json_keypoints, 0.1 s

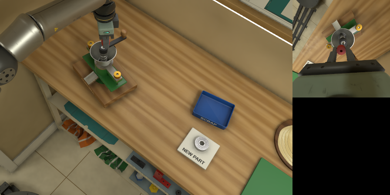R 717 -13 258, 0 0 -100, 67 75 0, 28. Base. Camera 228 -472 1052, 44 23 -87, 60 -79 10
{"arm": {"points": [716.2, -13.3, 377.6, 700.7, -30.9, 257.5, 732.8, 5.0, 257.8]}, "base": [0.0, 0.0, 0.000]}

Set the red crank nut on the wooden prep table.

{"arm": {"points": [720.8, -46.7, 358.6, 712.9, -51.9, 238.6, 729.9, -41.3, 238.7]}, "base": [0.0, 0.1, 0.000]}
